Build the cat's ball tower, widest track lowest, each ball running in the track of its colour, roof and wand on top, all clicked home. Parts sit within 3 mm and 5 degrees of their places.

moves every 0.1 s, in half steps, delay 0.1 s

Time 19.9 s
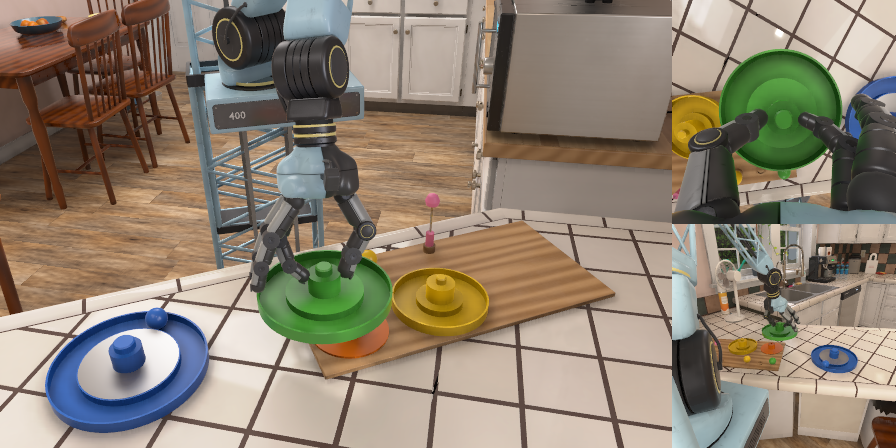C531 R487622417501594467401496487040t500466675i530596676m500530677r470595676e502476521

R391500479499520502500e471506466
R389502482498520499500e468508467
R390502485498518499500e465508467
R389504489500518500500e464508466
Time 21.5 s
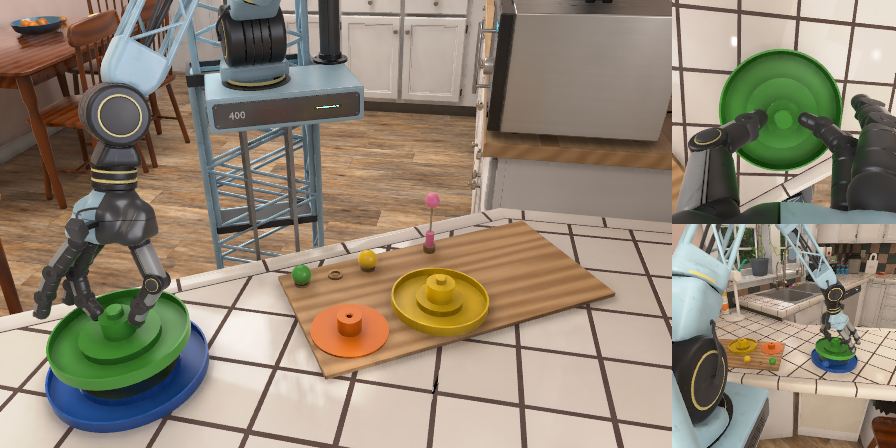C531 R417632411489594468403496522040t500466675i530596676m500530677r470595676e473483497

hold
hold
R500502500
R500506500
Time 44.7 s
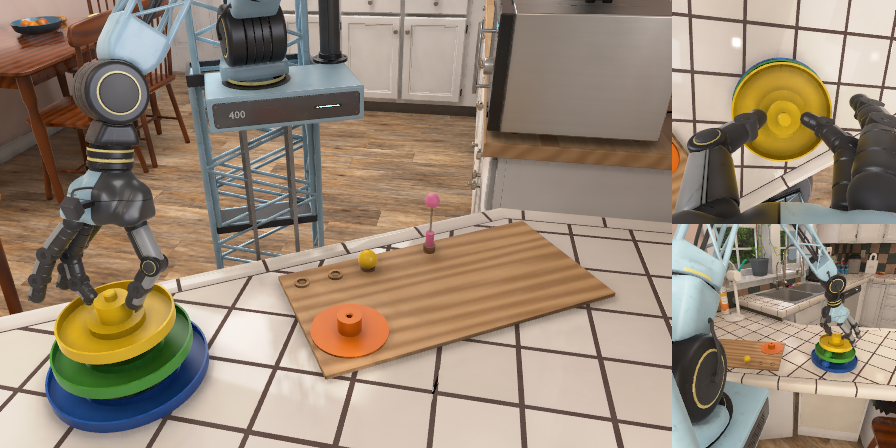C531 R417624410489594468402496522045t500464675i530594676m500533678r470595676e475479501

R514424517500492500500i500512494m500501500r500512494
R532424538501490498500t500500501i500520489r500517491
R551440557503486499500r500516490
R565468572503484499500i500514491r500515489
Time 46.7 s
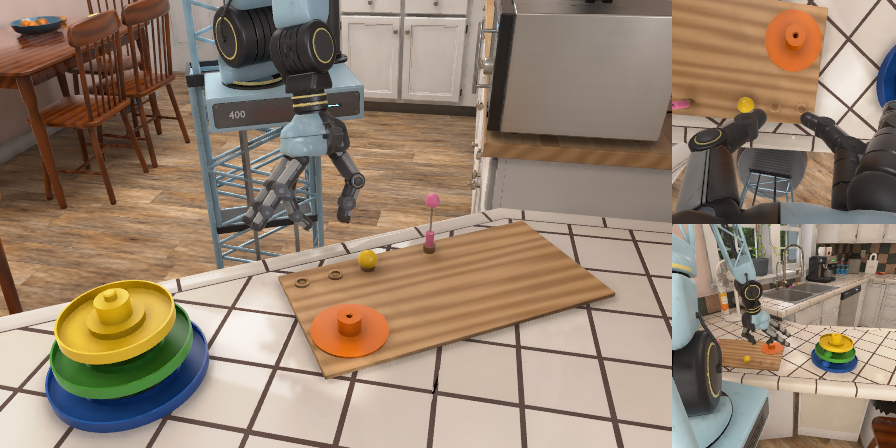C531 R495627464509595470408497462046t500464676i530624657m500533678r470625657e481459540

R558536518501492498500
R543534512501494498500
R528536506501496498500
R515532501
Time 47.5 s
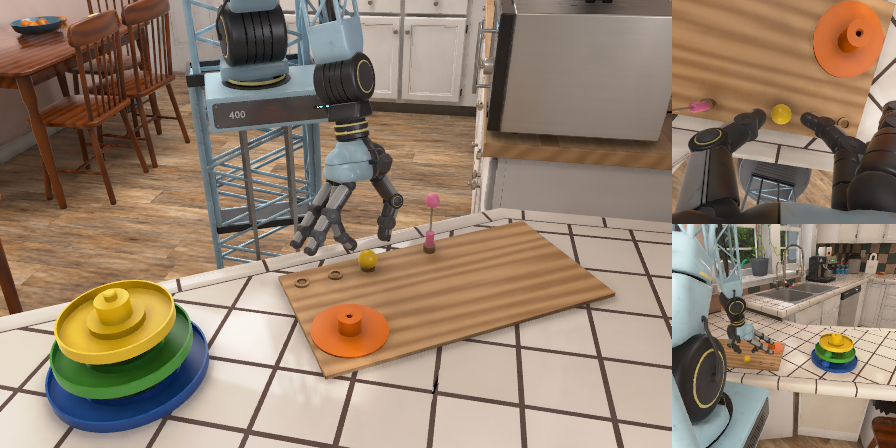C531 R511640469512595471411497454046t500464676i530624657m500533678r470625657e477466521

hold
hold
R498514504t500501500
R502528505t500502500m500499501
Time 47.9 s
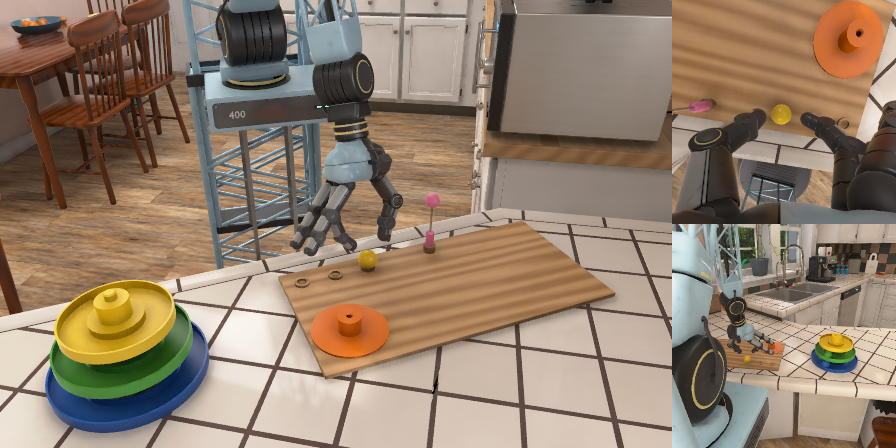C531 R511640469512595471411498454046t500464676i530624657m500533678r470625657e475467519

R503534504t500503499m500498500
R503532504501500498500t500506499i500496504m500493499r500497502
R501526503t500503500i500501500m500498500r500499500
R498520499t500501500m500498500
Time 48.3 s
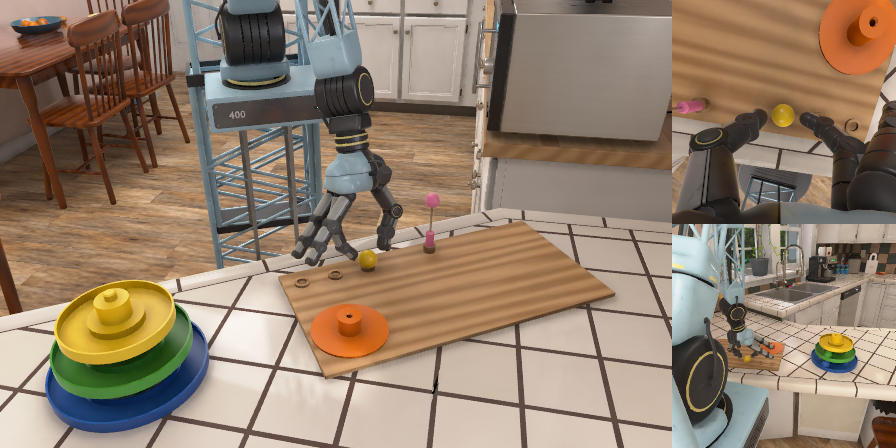C531 R511647470513595471411498454041t500467676i530624658m500531678r470624658e473471512

R500512500t500504499i500499500m500494499r500499501
Rt500502500i500501499m500498500r500502499
R500502500t500504500m500496500
Rt500504501m500502501
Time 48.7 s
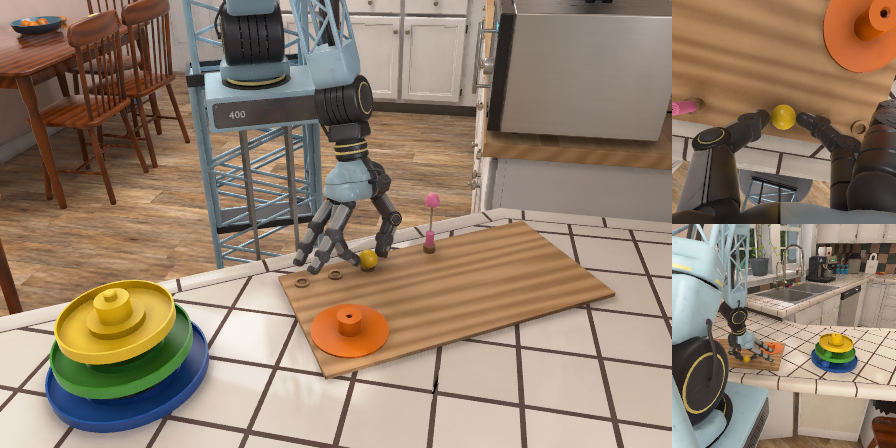C531 R511650470513595471411498454033t500470675i530621660m500527677r470624657e471474507

Rt500501500m500501500
Rt500502499i500501499m500494498r500499501
Rt500505498i500497502m500488497r500495504
Rt500508497i500493506m500485496r500491508
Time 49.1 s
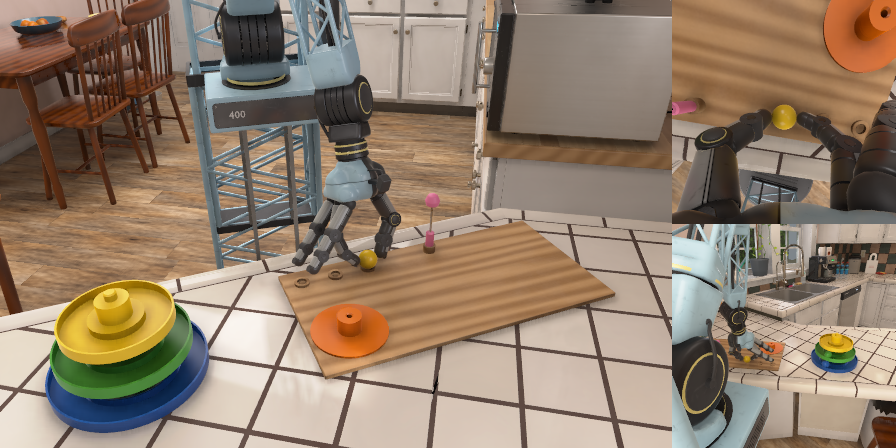C531 R511650470513595471411498454031t500472676i530622659m500526677r470624657e471474507

R498496499i500492507m500487496
R496480498500502500500t500509497i500494505m500487496r500492506
R489462496500504500500i500495504r500492506
R467448486500508500500i500496503r500492506
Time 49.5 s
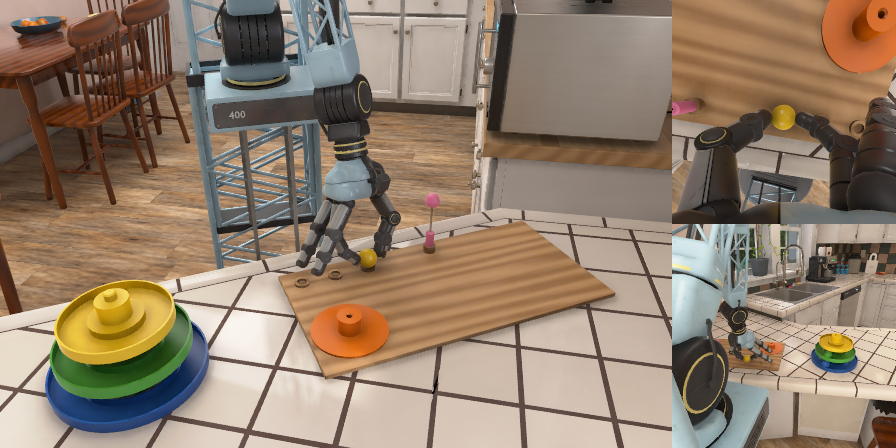C531 R511647470513595471411498455029t500472675i530613667m500525677r470614666e472470512

R440444472499512502500t500509498i500497502r500492505
R422448459500516500500i500498501r500496502
R412454456500518500500
R407460453499520502500i500498501r500496502
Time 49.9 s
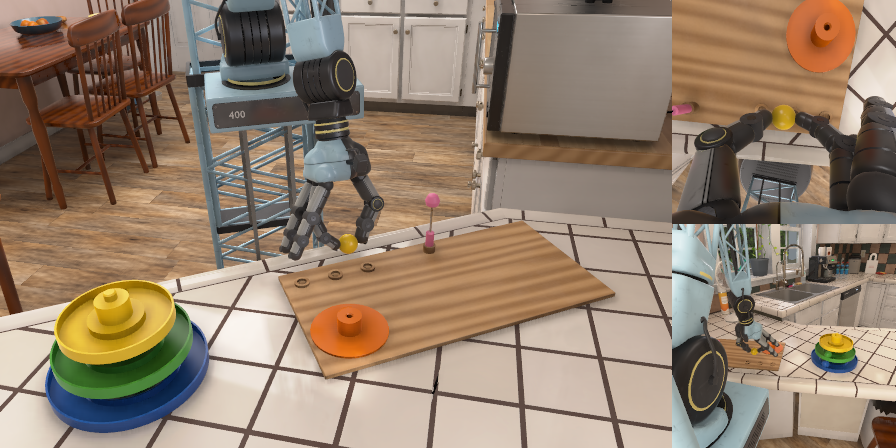C531 R497636463510595470407499464029t500472675i530608670m500525677r470606671e471462526

R407464453499522502500i500496503r500493504
R407466453499524502500
R402468453499524502500
R403468452497524501500i500502499r500497501
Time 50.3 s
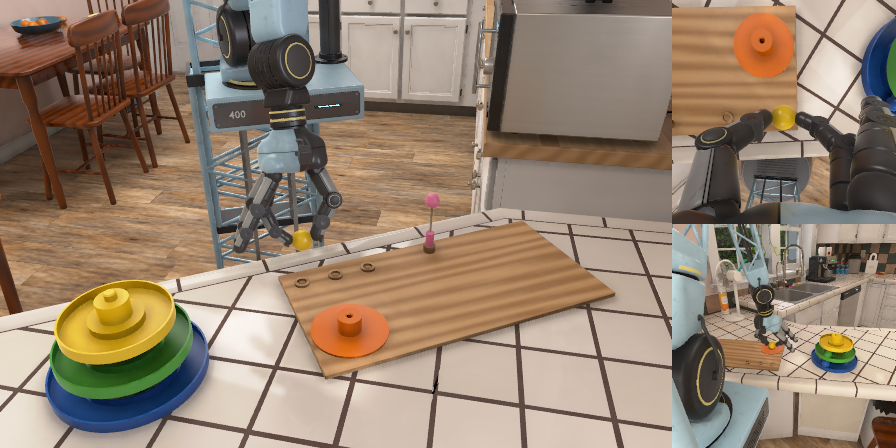C531 R480628455506595468403499478029t500472675i530606672m500525677r470601674e474460531

R405470452499526502500
R403472452499526502500
R405472452499524502500r500497501
R402472451499522502500
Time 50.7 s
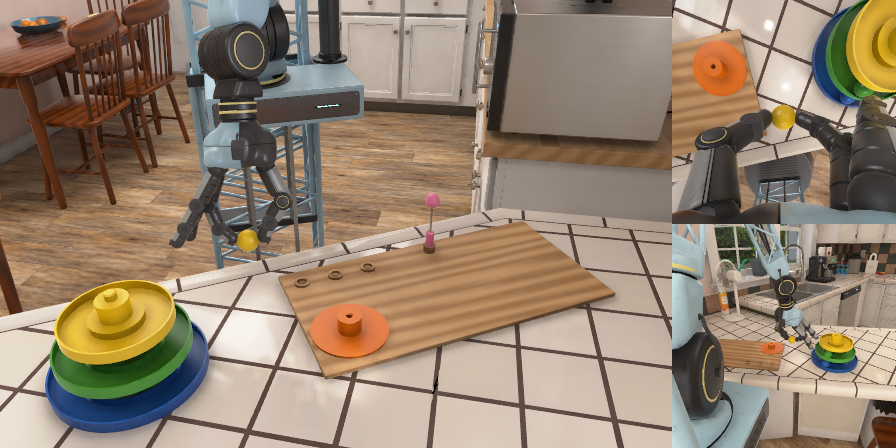C531 R456621443500594467400499498029t500472675i530606672m500525677r470597675e476461530

R403474452499522502500
R403478452499522502500
R406480451497520501500
R410490455497516501500
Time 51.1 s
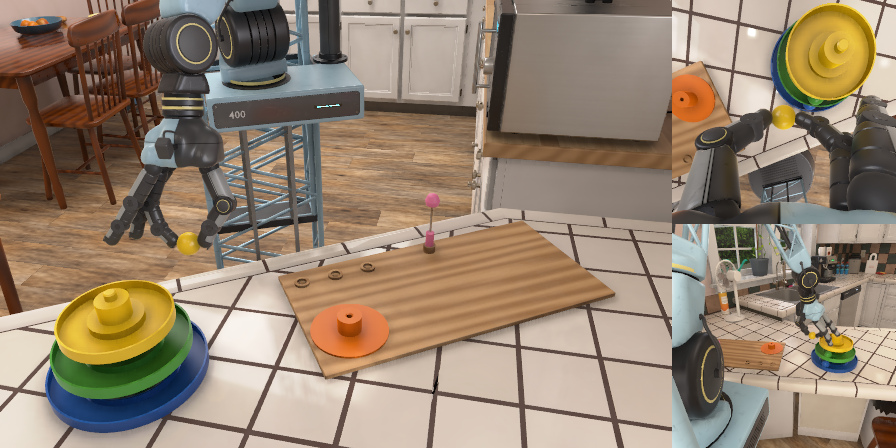C531 R435615433494594467401499514029t500472675i530606672m500525677r470595676e475464524

R421502461499512502500
R448520474499506502500
R474528486
R489522496
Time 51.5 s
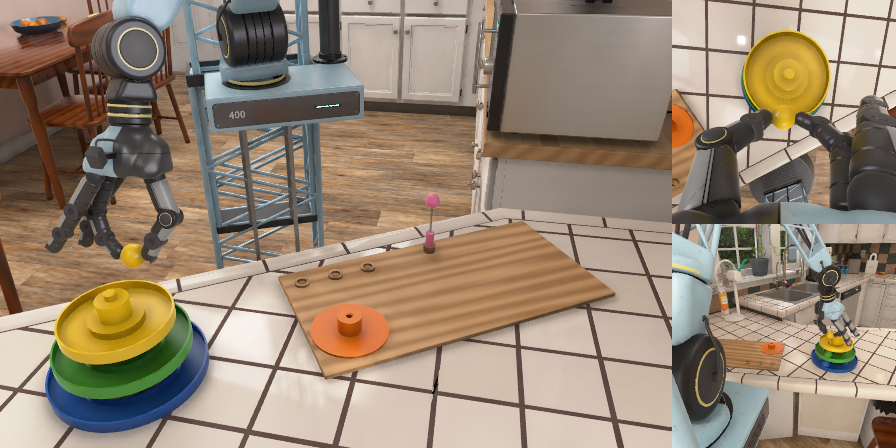C531 R421617426491594467402498521029t500472675i530606672m500525677r470595676e470468515

R498510499
R502504501
hold
R500500500500502500500
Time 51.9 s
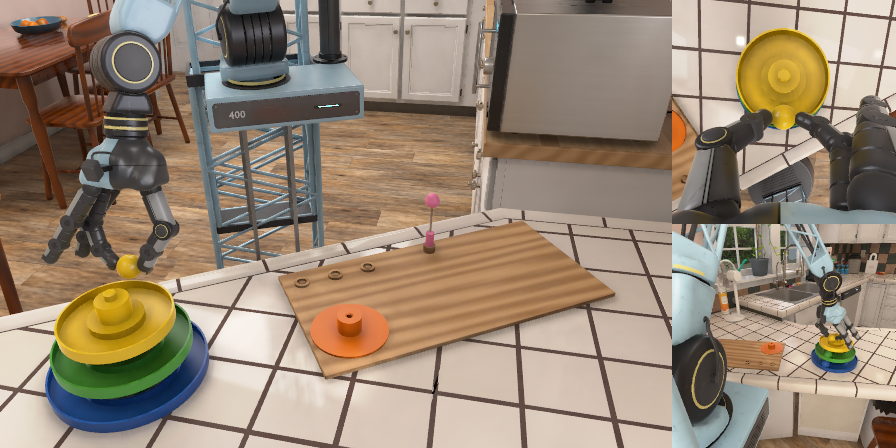C531 R420620425491594467402498521029t500472675i530606672m500525677r470595676e470469514

hold
hold
R500512500
R500526500
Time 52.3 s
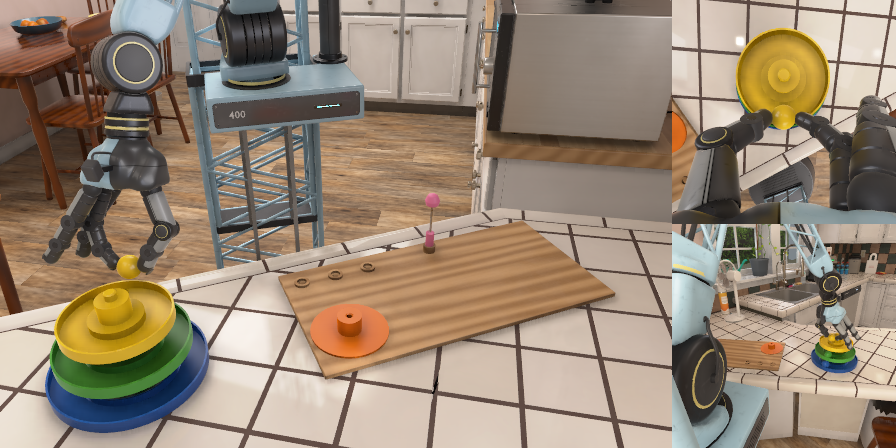C531 R420620425491594467402498522029t500472675i530606672m500525677r470595676e470469514

R500534500
R502532501t500507498m500490497
R500526500t500502499i500501500m500497499
R502520501t500499500m500501500
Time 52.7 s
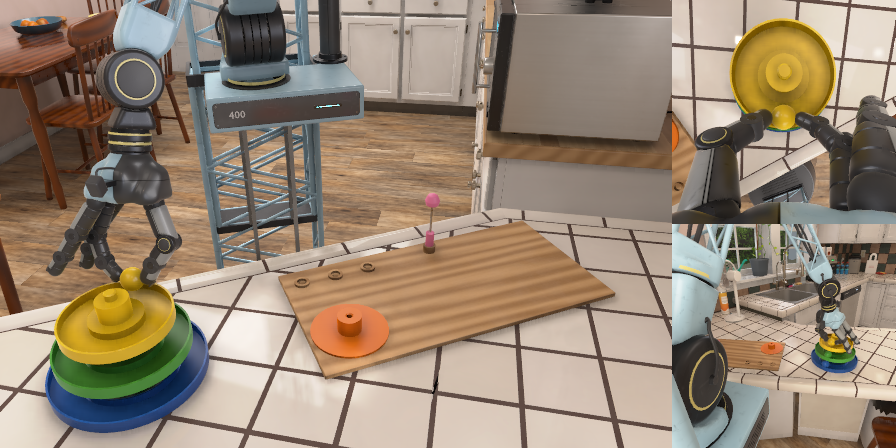C531 R420627425491594467402498522030t500472675i530606672m500525677r470595676e467472509

R500512500
R500506500t500499500i500500501
Rt500499500i500498502m500501500
Rt500497500i500499501m500503500
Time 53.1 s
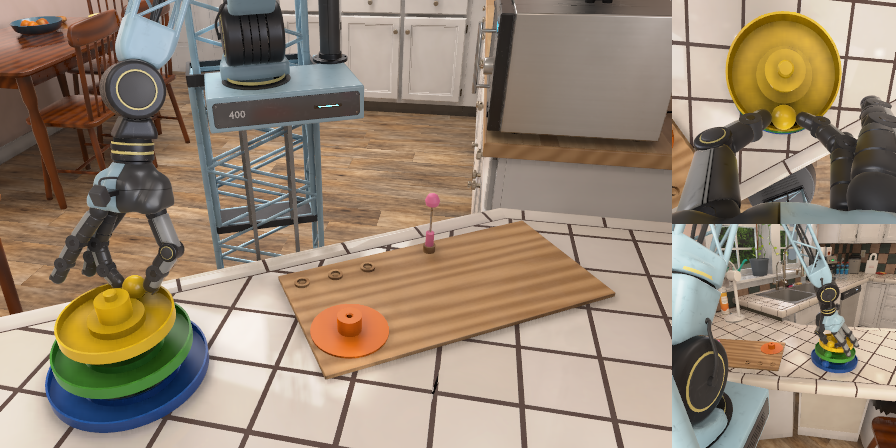C531 R420629425491594467402498522033t500471676i530607671m500527678r470595676e465472508

Rt500494500i500506496m500505500r500510495
Ri500513491m500505500r500517491
R500498500t500497500i500510493r500517490
R500486500i500512490r500516489
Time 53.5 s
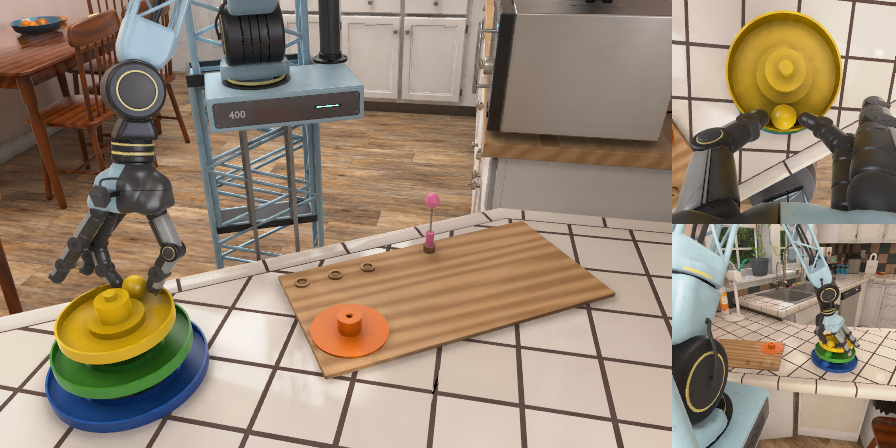C531 R420629425491594467402498522042t500466676i530610669m500531678r470604672e465472508

R502470501t500498500i500509492m500502500r500514490
R511450501500496500500t500496500i500509492m500504500r500510492
R527436501500492500500i500509492r500506495
R557446504502488501500
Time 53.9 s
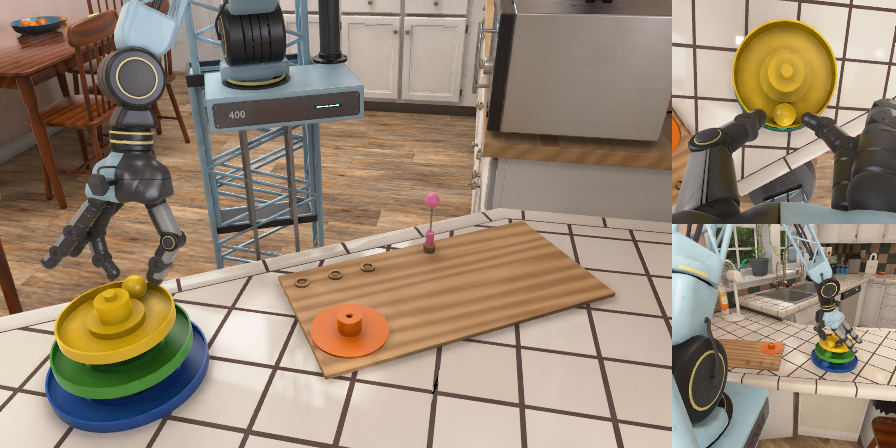C531 R421623425491594467402498521047t500464676i530618663m500534678r470622660e468470512

R587470504502486501500i500505496
R605496505501484503500i500503497
R608512507501480503500i500501499e540500519
R608520507500480500500e535504510
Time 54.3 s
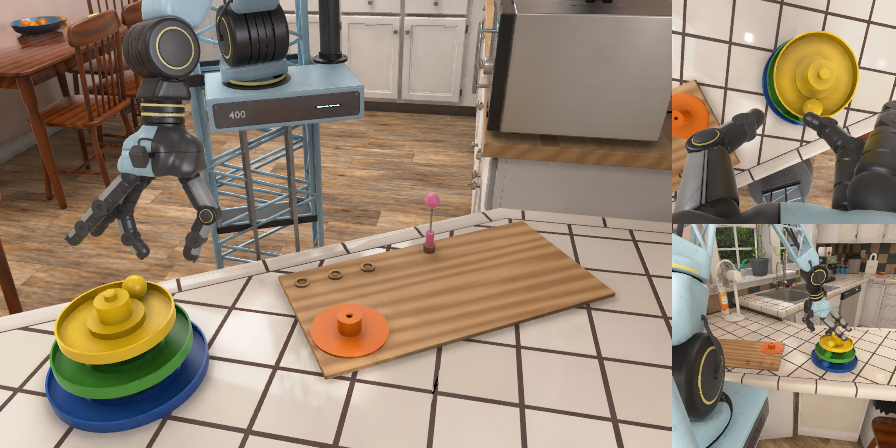C531 R441616426494594466400497509052t500462676i530624657m500536678r470624657e479466522

R607524504500480500500e529506505
R607528504500478500500e525506500
R606530506502478501500e524510497
R605532508503478499500e526512494
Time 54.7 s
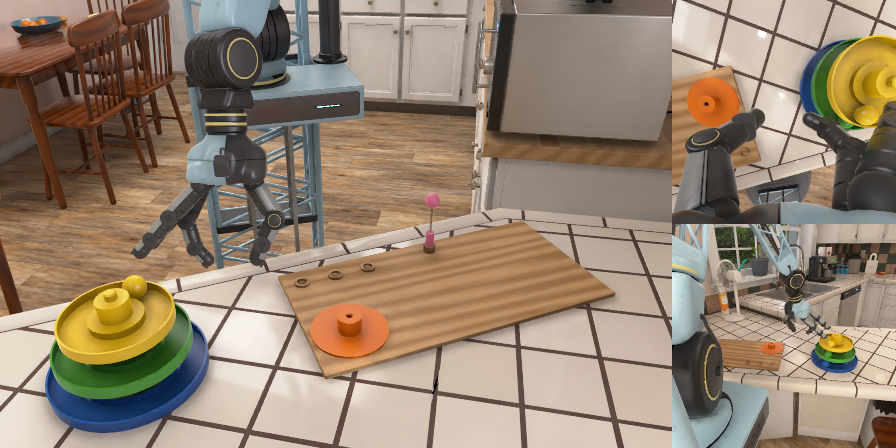C531 R464622427499594466400496493052t500462676i530625657m500536678r470624657e486468523

R605532505501480498500
R603534504500482500500
R600538505500482500500
R593546505500484500500
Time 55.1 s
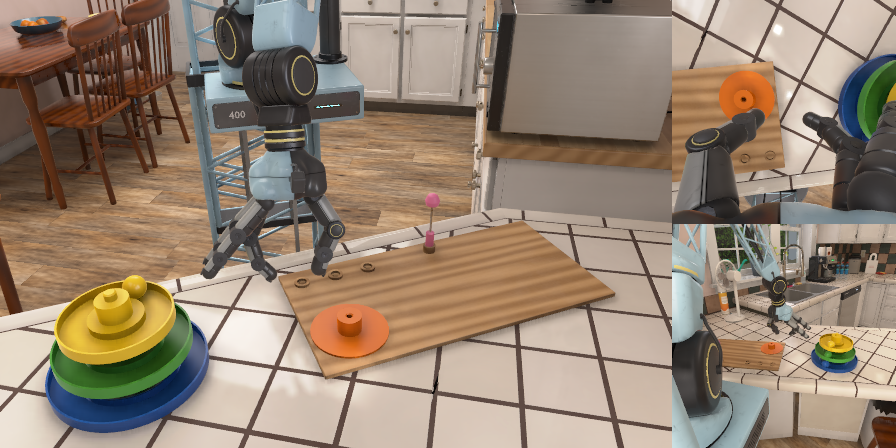C531 R483628428502594467402496481052t500462676i530625657m500536678r470624657e492471521

R575548505500488500500
R548546504
R524540502499496497500
R507526499499498497500
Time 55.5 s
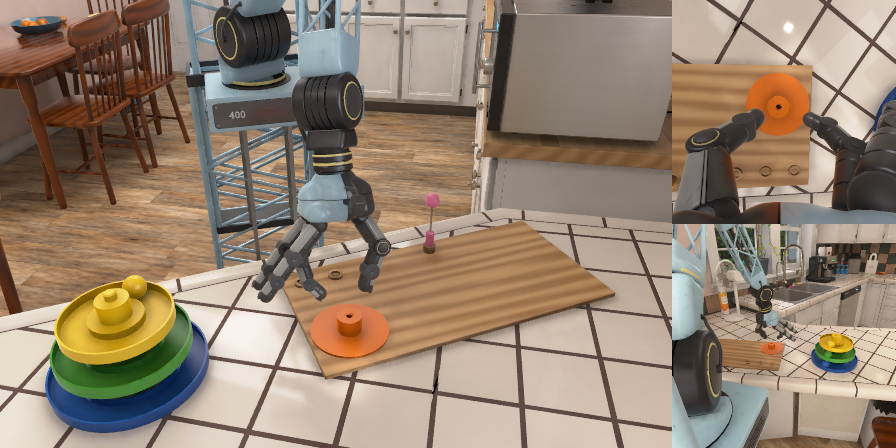C531 R500639429505595468404495472052t500462676i530624657m500536678r470624657e497477514

R498512499
hold
hold
hold
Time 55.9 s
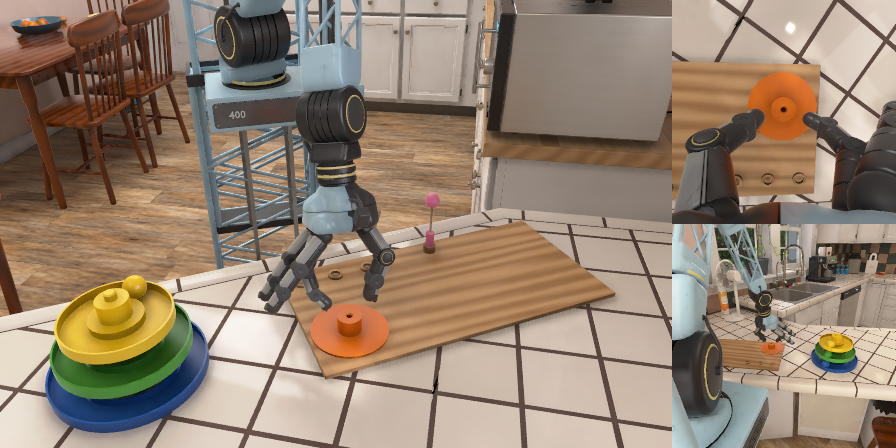C531 R501642429506594467404496471052t500462676i530624657m500536678r470624657e495478513

hold
R501502494
R501504489t500501500m500499500
R501512489t500503499i500499501m500495499r500499501
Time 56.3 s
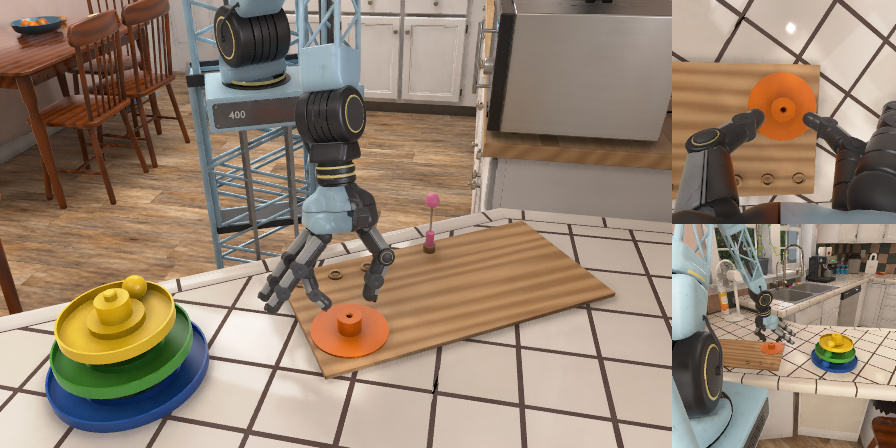C531 R501642428506594467404496471052t500462676i530624657m500536678r470624657e496478512

R501518494t500501500i500500499m500499500r500501500
R499522497t500501500i500500499m500498500
R500522500t500508499i500496503m500489498r500497502
R498520499t500501500i500501499m500500501r500499500
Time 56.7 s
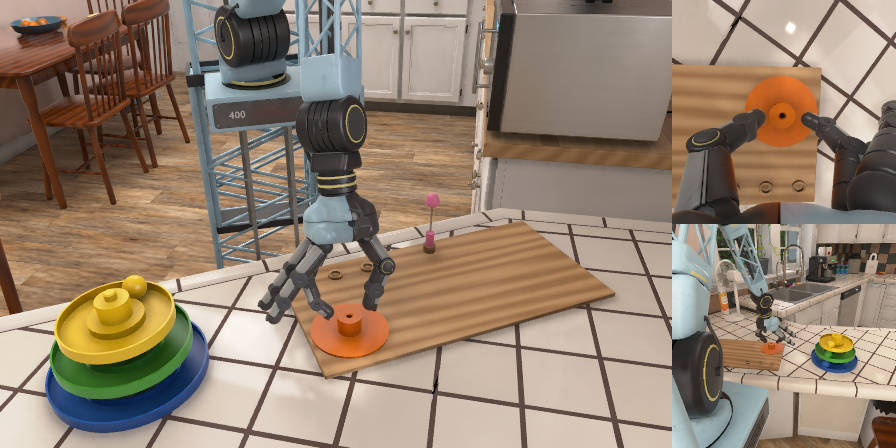C531 R501646427506594468404496471048t500463675i530623658m500534678r470625657e495480509

R500516500t500503501m500499501r500502498
R500510500t500500501m500498501
Rt500499500
Rt500499500m500495500
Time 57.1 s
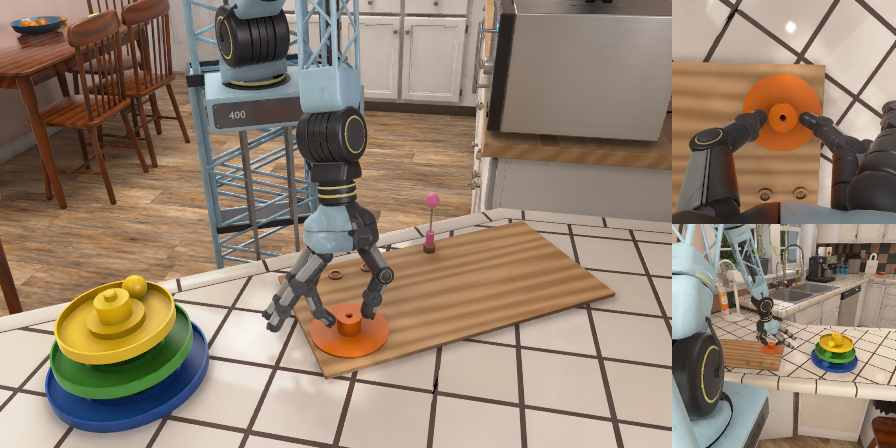C531 R501649427506594468404496471041t500466676i530624657m500530678r470621660e493482505

R500500500t500509498i500499501m500488497r500502498
Rt500521494i500497503m500473489r500498501
Rt500530489i500494505m500461481r500494505
R500496500i500492506r500493506
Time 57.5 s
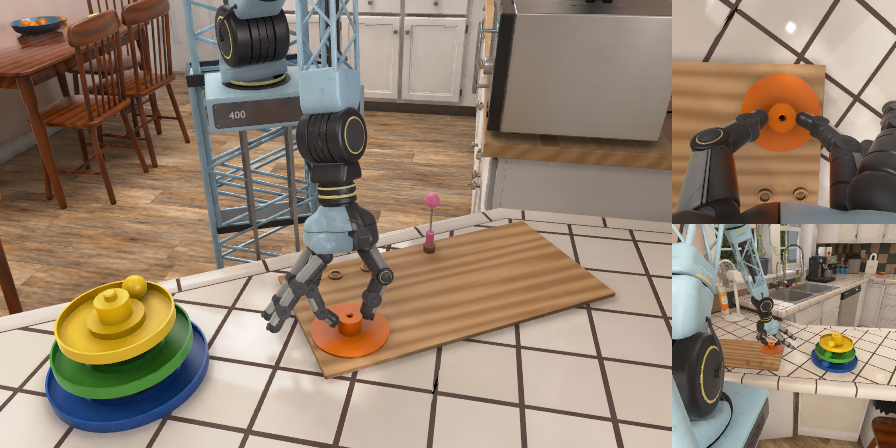C531 R501649427506594467404496471034t500468675i530622658m500525677r470618663e492482505

R497482501500502500500t500529489i500492506m500460480r500494504
R491464500500504500500i500492506r500495503
R471446495500506500500i500492505r500496503
R447438489500508500500t500528490i500492505r500493504
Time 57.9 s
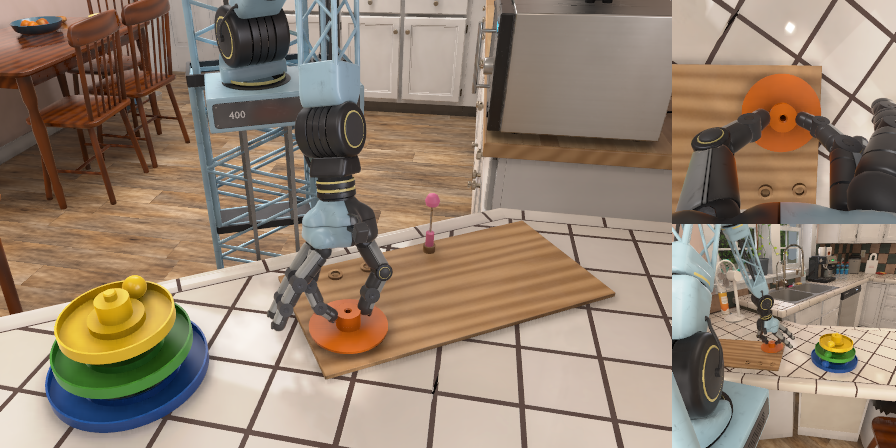C531 R500644427506594467404496473033t500470675i530613666m500525677r470610669e495478511

R426438485500512500500i500492505
R416442483502514501500i500493504r500497502
R414446482502516501500t500527490i500493504r500496502
R411448483500518500500i500493504m500460481
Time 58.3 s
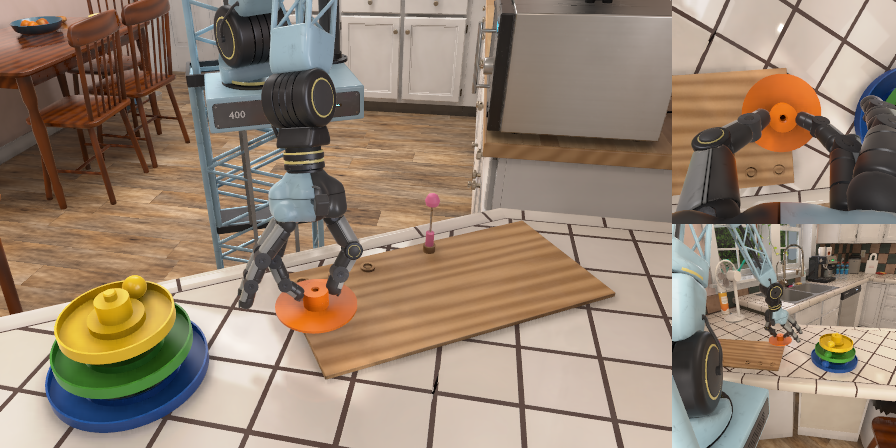C531 R484631423503594467402497482033t500470675i530603671m500525677r470605672e492473517

R409450482499518502500i500494503r500498501
R408450481501518503500i500494503r500497501
R410450480501518503500e498494508
R409452479500518500500e494496503
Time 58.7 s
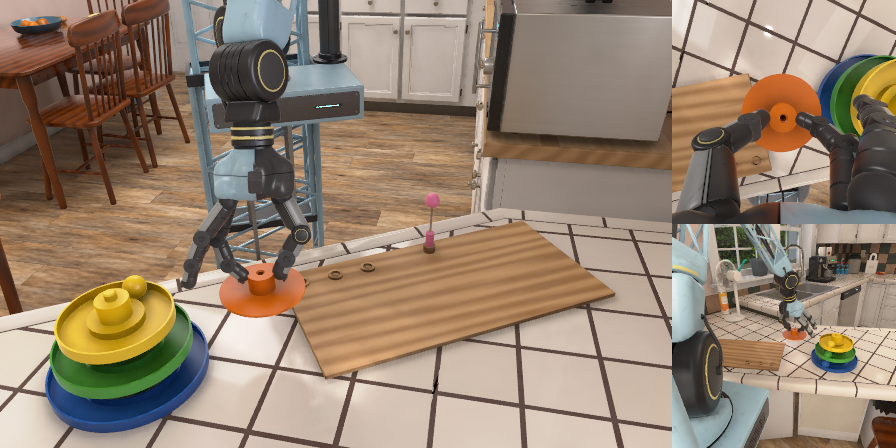C531 R464620420498594467400496495033t500470675i530596675m500525677r470600674e489470520

R408454481500518500500m500461481r500497501
R406454480499518502500r500496501
R406456480499518502500
R405460482502516501500
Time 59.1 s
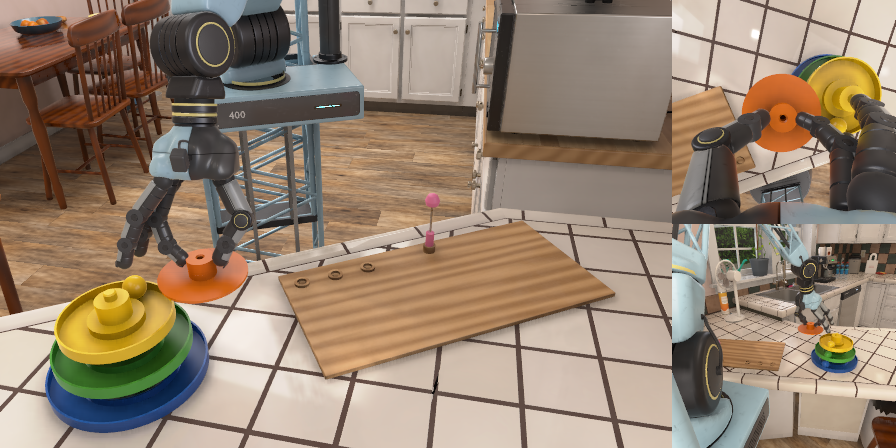C531 R444610416494594467400496508033t500470675i530595676m500525677r470595676e485470519

R404468479500516500500
R406478480499514502500
R417502484499510502500
R439526487500508500500
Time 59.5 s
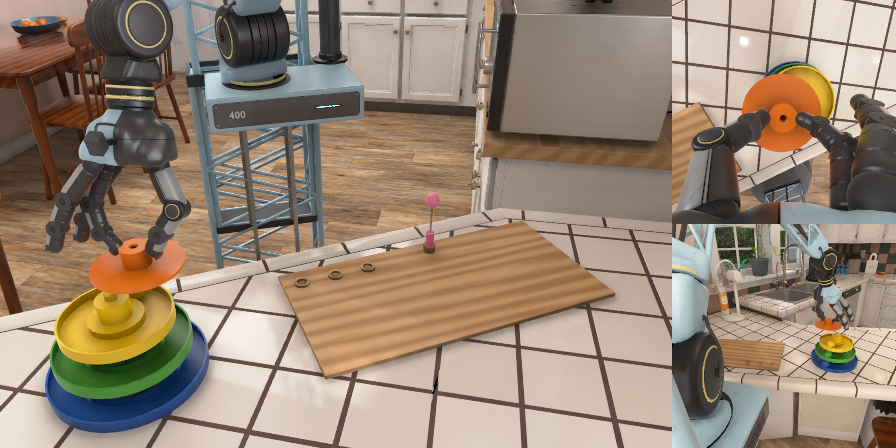C531 R423604412490594468402496519033t500470675i530595676m500525677r470594676e480472513

R465540492
R486536497
R497524501
R502510501
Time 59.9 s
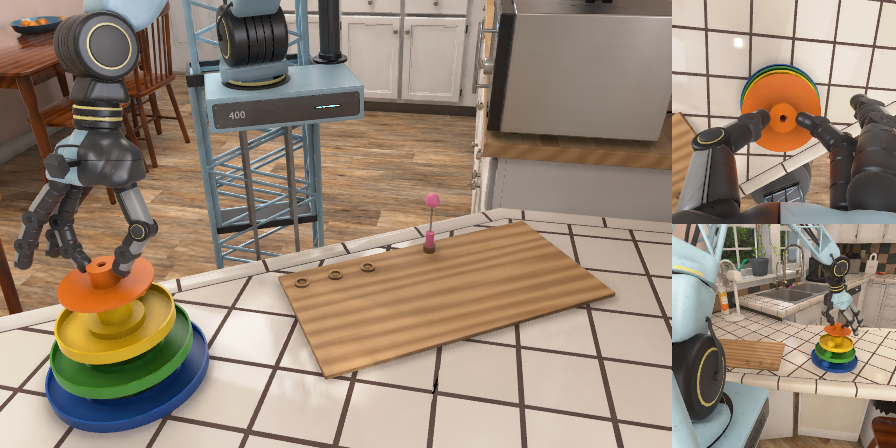C531 R417611411490595469402496522033t500470675i530595676m500525677r470594676e477475508

R502502501
hold
hold
R498502499
R497504501
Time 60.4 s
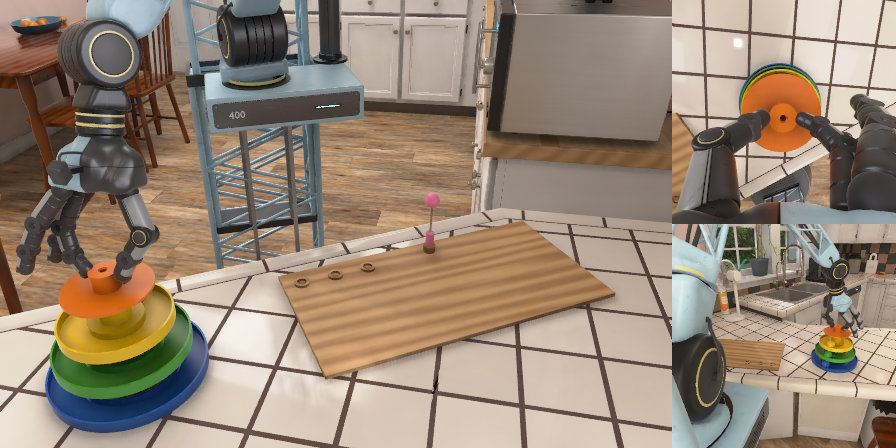C531 R417612411489594469402496522033t500470675i530595676m500525677r470594676e477475507

R497508501
R499510502
R500510500
R502512501
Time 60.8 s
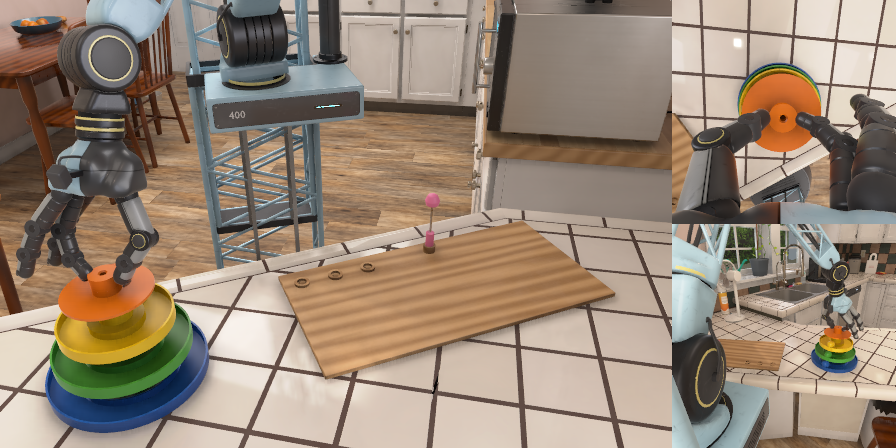C531 R417614411489594469402496522033t500470675i530595676m500525677r470594676e476476506

R502512501
R500512500
R500512500
R500510500
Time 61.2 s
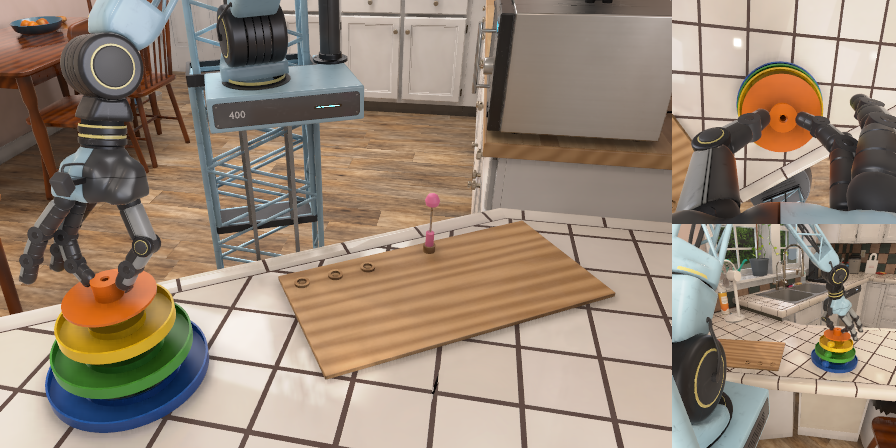C531 R417617410489594469402496522033t500470675i530595676m500525677r470594676e475477505

R499514502
R499518502
R500522500
R500526500
